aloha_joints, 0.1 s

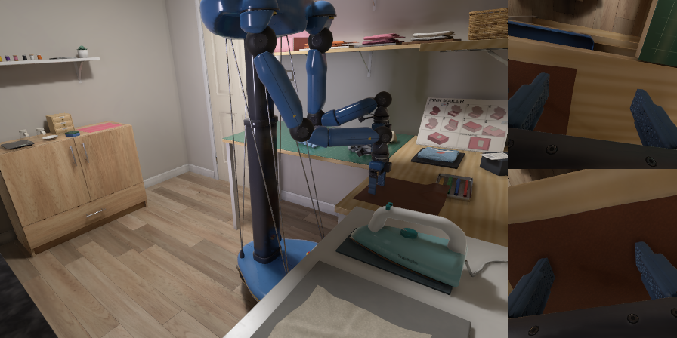R joints -38 18 72 0 -90 38, 443 71 824, 0 -1 -100, -1 100 -1, 94. L joints 13 -8 122 0 -114 -13, 365 282 930, 0 0 -100, 0 100 0, 94. Torso joints 756. Base. Camera 831 -1129 1380, -63 69 -36, 76 65 -6
[0.230, -0.136, 2.132, 0.000, -1.995, -0.229, 1.00, -0.669, 0.312, 1.254, -0.002, -1.572, 0.660, 1.00, 0.756, 0.000, 0.000, 0.000]

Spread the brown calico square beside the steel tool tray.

[0.230, -0.136, 2.132, 0.000, -1.995, -0.229, 1.00, -0.669, 0.314, 1.234, -0.002, -1.553, 0.660, 1.00, 0.756, 0.000, 0.000, 0.000]
